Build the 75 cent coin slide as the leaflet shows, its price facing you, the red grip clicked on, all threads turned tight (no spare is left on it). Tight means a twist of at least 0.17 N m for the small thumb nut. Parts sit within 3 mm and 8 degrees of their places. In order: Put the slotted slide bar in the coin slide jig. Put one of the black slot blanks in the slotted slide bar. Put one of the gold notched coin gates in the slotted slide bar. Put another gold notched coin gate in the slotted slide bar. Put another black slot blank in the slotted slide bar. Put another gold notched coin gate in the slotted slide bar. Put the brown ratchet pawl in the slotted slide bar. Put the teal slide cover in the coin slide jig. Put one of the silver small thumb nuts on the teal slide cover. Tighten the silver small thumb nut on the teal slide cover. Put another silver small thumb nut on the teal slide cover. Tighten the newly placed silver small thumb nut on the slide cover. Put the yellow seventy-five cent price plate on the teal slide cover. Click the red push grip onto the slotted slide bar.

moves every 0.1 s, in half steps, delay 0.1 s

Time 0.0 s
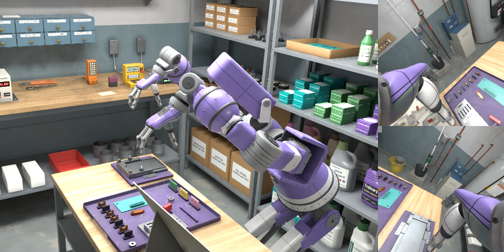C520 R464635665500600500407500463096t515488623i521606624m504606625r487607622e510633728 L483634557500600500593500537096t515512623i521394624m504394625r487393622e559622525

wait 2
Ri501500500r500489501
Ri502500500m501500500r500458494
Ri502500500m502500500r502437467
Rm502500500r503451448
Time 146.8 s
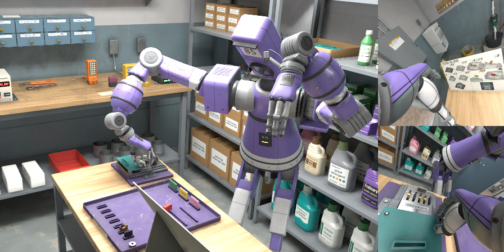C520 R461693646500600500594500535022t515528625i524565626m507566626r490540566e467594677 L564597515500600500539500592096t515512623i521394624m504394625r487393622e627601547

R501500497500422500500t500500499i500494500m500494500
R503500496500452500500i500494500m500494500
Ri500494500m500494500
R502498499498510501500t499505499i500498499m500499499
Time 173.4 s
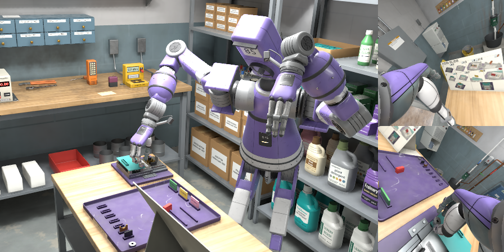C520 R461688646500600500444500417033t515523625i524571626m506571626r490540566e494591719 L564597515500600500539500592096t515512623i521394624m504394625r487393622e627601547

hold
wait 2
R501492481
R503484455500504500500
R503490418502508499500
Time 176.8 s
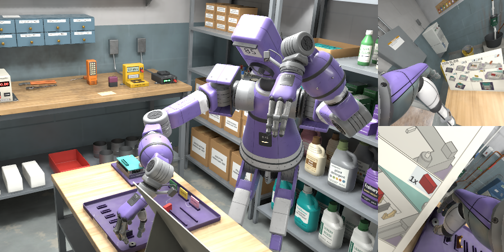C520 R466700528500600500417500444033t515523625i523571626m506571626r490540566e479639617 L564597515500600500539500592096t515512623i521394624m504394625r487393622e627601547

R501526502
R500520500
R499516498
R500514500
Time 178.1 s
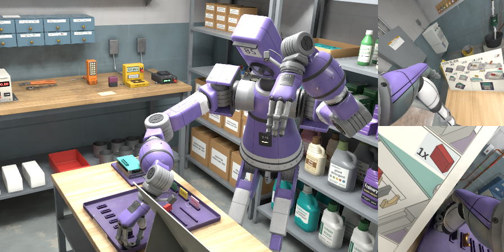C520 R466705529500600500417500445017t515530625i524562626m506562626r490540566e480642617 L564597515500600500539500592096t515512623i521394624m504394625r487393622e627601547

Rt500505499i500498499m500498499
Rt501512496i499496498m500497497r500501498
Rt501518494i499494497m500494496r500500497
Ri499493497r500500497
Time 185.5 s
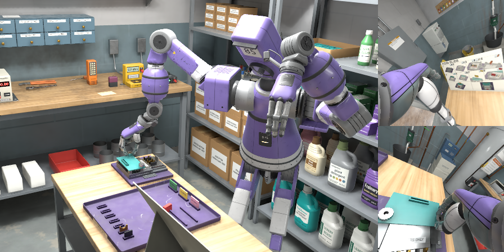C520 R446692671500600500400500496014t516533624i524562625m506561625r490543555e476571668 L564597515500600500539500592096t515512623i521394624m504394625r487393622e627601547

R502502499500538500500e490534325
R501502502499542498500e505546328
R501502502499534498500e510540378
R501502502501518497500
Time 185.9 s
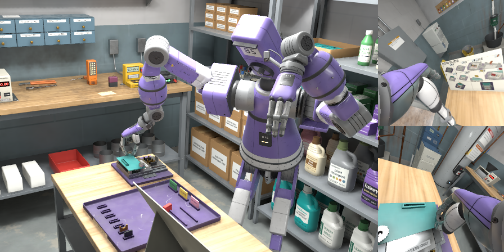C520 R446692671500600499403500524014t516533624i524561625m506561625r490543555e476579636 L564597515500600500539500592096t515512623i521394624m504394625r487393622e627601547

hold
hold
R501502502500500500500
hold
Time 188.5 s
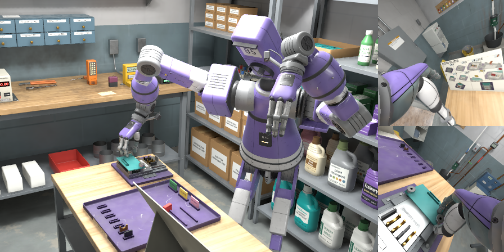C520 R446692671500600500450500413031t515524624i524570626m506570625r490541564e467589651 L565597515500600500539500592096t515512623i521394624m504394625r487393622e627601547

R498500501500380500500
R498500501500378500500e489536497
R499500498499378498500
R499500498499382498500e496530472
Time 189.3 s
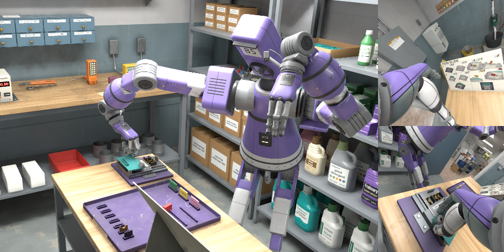C520 R445692671500600500594500466031t515524624i524570626m506570625r490541566e466599641 L564597515500600500539500592096t515512623i521394624m504394625r487393622e627601547

R502500499502378499500e520452478
R500498500500380500500e522432502
R499498498500380500500t500503500i500496500m500497500e523428512
R501500497501380502500t500505500i500494500m500495500e524432519
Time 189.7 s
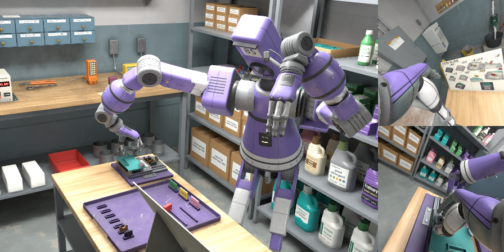C520 R446692672501600500591499541031t515524624i524570626m506570625r490541566e469591639 L564597515500600500539500592096t515512623i521394624m504394625r487393622e627601547

R500500496499382503500t500505500i500494500m500495500e524436523
R502500495498400501500t499500500i500494500m500495500e518456520
R502500495498426501500t499499500i500494500m500495500e512472514
R503502496500458500500i499493500m500495500
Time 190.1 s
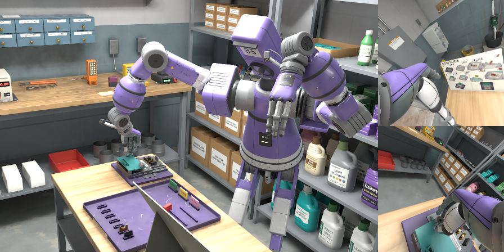C520 R445691672500600501533499594021t515527625i524563626m506564626r490541566e474579643 L565597515500600500539500592096t515512623i521394624m504394625r487393622e627601547

R502502499500492500500i499493500m500494500
R502500499500526500500t500504499i499497499m500499499
R501500497498552501500t501509498i499496498m500497498r500500499
R501502497499582503500t501514497i499494497m500495497r500500497
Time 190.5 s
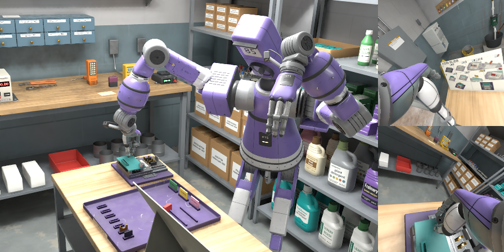C520 R445691671500600501527499596017t515527624i524558626m506561626r490541566e473578647 L564597515500600500539500592096t515512623i521394624m504394625r487393622e627601547

R502502499500604500500t502515496i498492496m499492496
R500500500500616500500i498492497r500500497
R500500500499618498500t502515496i498491497m499491496r500500497
R500500500500614500500
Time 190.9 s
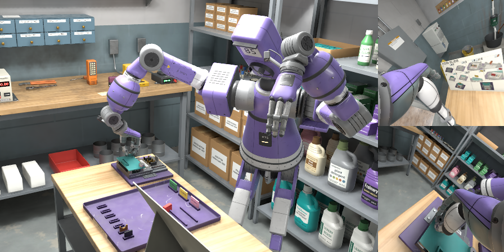C520 R445692671500600501585500553014t515530624i524558625m506561625r490541562e468586659 L564597515500600500539500592096t515512623i521394624m504394625r487393622e627601547

R500500500498616501500t502514496r500501497
R500500500498614501500
R498500501500612500500e504504544
R498500501500614500500r500501497
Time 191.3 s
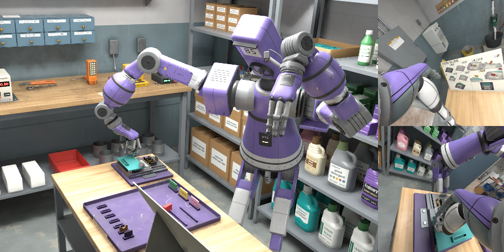C520 R446692671500600500596500473013t514531624i524557626m505560625r490542559e467589671 L564597515500600500539500592096t515512623i521394624m504394625r487393622e627601547

R498500501500616500500
R498500501500616500500
R499500503501616502500e520466523
R499500503501618502500
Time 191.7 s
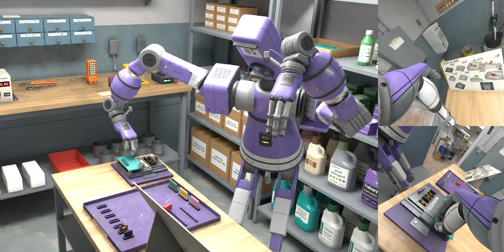C520 R446692671501600499546499411013t515531624i524558626m505560625r490542556e470585677 L565597515500600500539500592096t515512623i521394624m504394625r487393622e627601547

R499500503501618502500
R499500503501614502500
R499500503501612502500e531462526
R499500503500602500500
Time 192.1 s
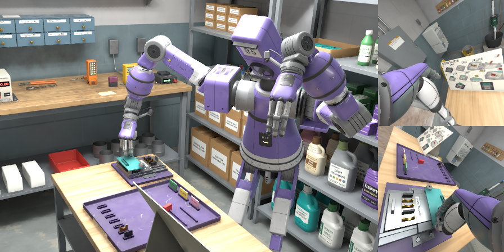C520 R445692671500600499473499404013t515531624i524558626m505560625r490542556e475578682 L565597515500600500539500592096t515512623i521394624m504394625r487393622e627601547

R499500503502592499500
R501500502501586497500e502482467
R502500503501590497500e481488408
R502500503502594499500e474498370
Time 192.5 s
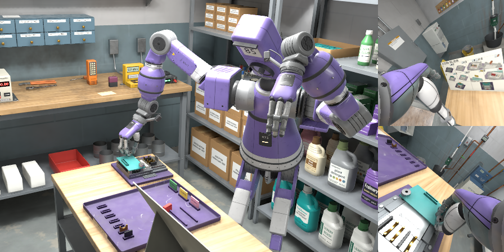C520 R445692671501600499414500450013t515531624i524558626m505560625r490542556e477572677 L565597516500600500539500592096t515512623i521394624m504394625r487393622e627601547

R502500503503584501500t501513496i498489496m501492497r500501500e482506377
R504502503503568501500
R504502503501542502500
hold
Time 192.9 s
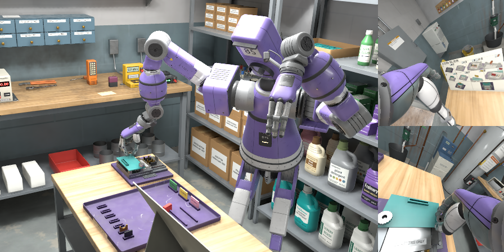C520 R445692671500600500400500503013t514531624i525558626m507560625r490543556e475573658 L564597515500600500539500592096t515512623i521394624m504394625r487393622e627601547

hold
hold
Rt501507498i498494498m499495498
Rt500501500i500499500m500499500
Rt500499500i500501500m500501500
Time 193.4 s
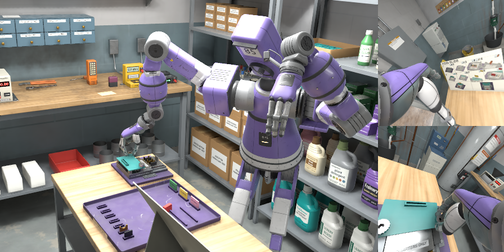C520 R445692671499600500400499506014t515531624i525558626m506561626r490543556e475573658 L564597515500600500539500592096t515512623i521394624m504394625r487393622e627601547

R504502503499494498500t500498500i500501500m500501500
R501502502500474500500t500498500i499502500m500502500
R500502500500450500500t500497500i499502499m500502499
R499500498500422500500t500493500i500511499m500508499r500499503e502502570
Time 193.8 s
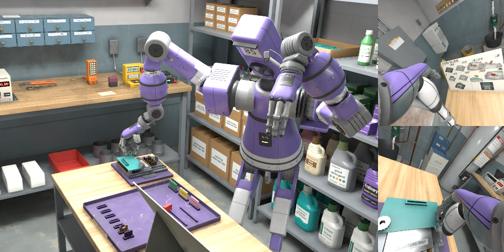C520 R446692671499600500400499495019t515529624i526562626m506563626r490543556e475573662 L564597515500600500539500592096t515512623i521394624m504394625r487393622e627601547

R499500498499402498500t500495500i500510498r500499505e512500608
R498500501500398500500t500498500i498507499m500504500r500499505
R499500503498398501500i498500500r500499505
R500500500500398500500m500499500r500499504
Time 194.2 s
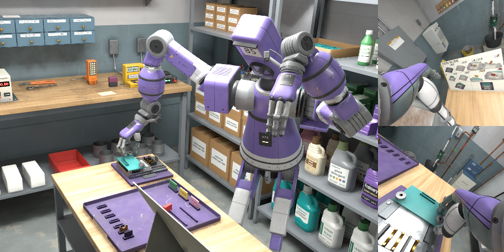C520 R445692671500600500424500435032t514524624i524571625m507570625r490542561e476574678 L565597516500600500539500592096t515512623i521394624m504394625r487393622e627601547

R500502500500392500500r500498504
R500502500500386500500
R501502502501382497500
R501500502501382497500e474542473
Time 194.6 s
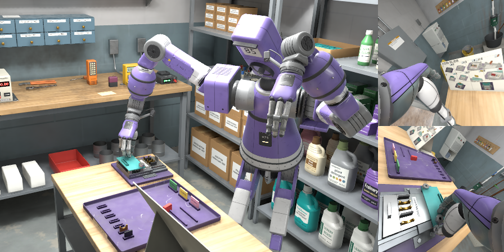C520 R445692671499600500493500400030t514524624i524570625m506570625r490540566e472581677 L564597515500600500539500592096t515512623i521394624m504394625r487393622e627601547

R500500500499386498500
R501500497499386498500
R499500498500384500500
R500500500502386499500e487518459
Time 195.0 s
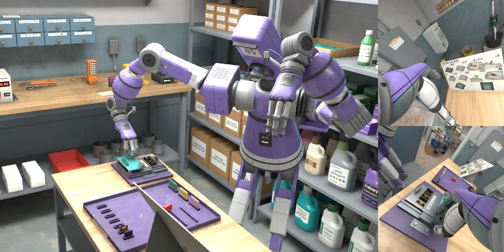C520 R445692671500600500570500428030t514524624i524570625m506570625r490540566e468588672 L564597515500600500539500592096t515512623i521394624m504394625r487393622e627601547

R500500500502386499500
R501500497500386500500
R499500498500384500500
R499500498500384500500e510478435
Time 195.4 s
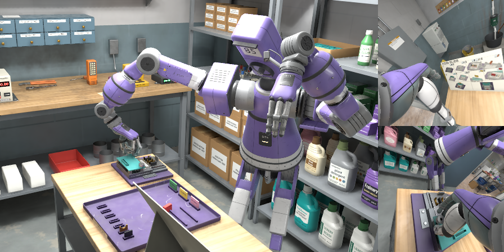C520 R445692671500600500600500502030t514524624i524570625m506570625r490540566e467588663 L564597515500600500539500592096t515512623i521394624m504394625r487393622e627601547

R501500497502384499500
R503498498502386499500t501504500i500496500m500495500
R502498499500386500500
R502498499500396500500i500496500m500495500e524462473
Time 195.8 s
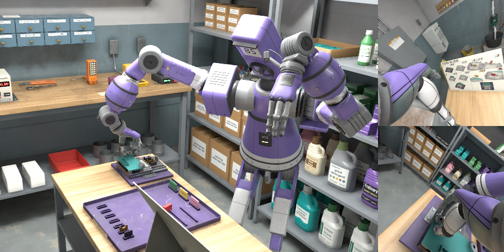C520 R445692671500600500572499569028t515525624i524569625m507568625r490540566e469584652 L564597515500600500539500592096t515512623i521394624m504394625r487393622e627601547

R502500499500414500500t500503500i500496500m500495500e517468502
R502500499500442500500t500498500i500496500m500495500e510478517
R500500500501474502500i500496500m500495500e502490520
R500500500501506502500i500496500m500495500e494502531
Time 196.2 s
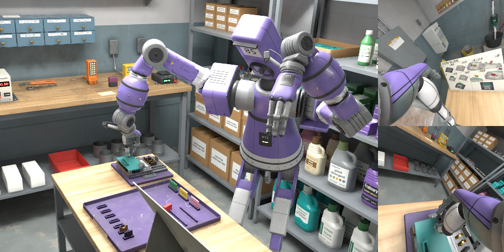C520 R446692671501600500518500598019t515528624i524563625m507561625r490540566e473577650 L565597515500600500539500592096t515512623i521394624m504394625r487393622e627601547

R500500500500534500500i500495500m499500500e489512538
R498502501500564500500t500503500i500499500m500498499
R497502499500592500500t500509499i499497499m500496498r500501498
R500502500500608500500t501514497i499495498m500493497r500500497
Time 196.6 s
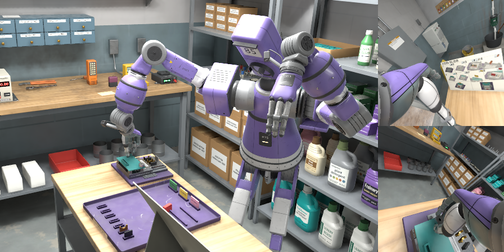C520 R445692671500600501538499592019t515526624i524560626m506560626r490540566e471580657 L565597515500600500539500592096t515512623i521394624m504394625r487393622e627601547

R500500500498616501500t501514496i499494497m499491496r500500497
R500500500500614500500t501514496i499493498m499488496r500500497
R500500500500614500500r500500497
R500500500500614500500r500500497
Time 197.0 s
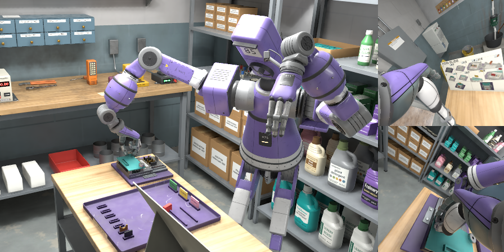C520 R445692671500600501593500536014t515530624i524559625m506560626r490540562e467588668 L564597515500600500539500592096t515512623i521394624m504394625r487393622e627601547

R498502501500616500500m499489495r500501497
R498502501500616500500
R498502501501618502500r500501498
R498500501501618502500e516474525
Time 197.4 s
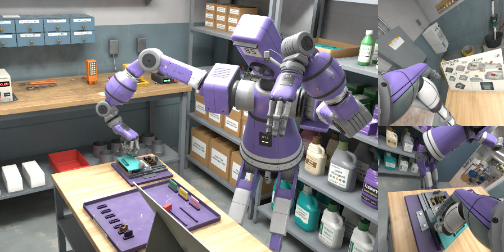C520 R446692671501600500585499447014t515530624i524558625m506559626r490541558e469589679 L565597515500600500539500592096t515512623i521394624m504394625r487393622e627601547

R497500504501616502500r500501498
R497502504501614502500
R497500504501616502500
R497500504501614502500e531458524
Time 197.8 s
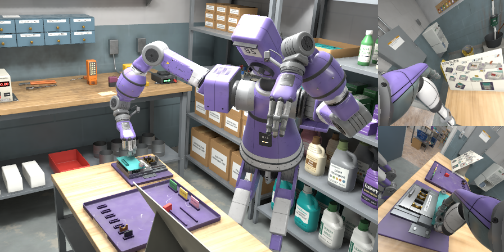C520 R446692671501600499517499402014t516530624i524558625m506559626r490542556e474581684 L565597515500600500539500592096t515512623i521394624m504394625r487393622e627601547

R497500504501616502500
R498500505503610501500e537466539
R501500506502594499500
R502500503502578499500e518482513
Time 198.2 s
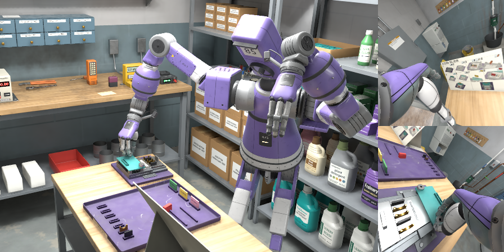C520 R445692671500600499442499419014t517530624i524558625m506559626r490542556e481575691 L565597515500600500539500592096t515512623i521394624m504394625r487393622e627601547

R504500503502574499500t498514496r500501500e494482456
R504500503502580499500e472482401
R504500503502588499500e467492370
R505502504502584499500e474500370
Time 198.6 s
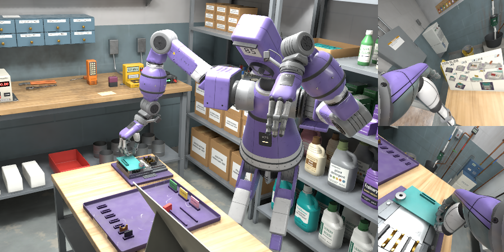C520 R445692671500600498411499455014t516530624i524558625m506559626r490543556e479572683 L564597515500600500539500592096t515512623i521394624m504394625r487393622e627601547

R505502504502572499500e485504391
R505502504502548499500e493504422
hold
hold
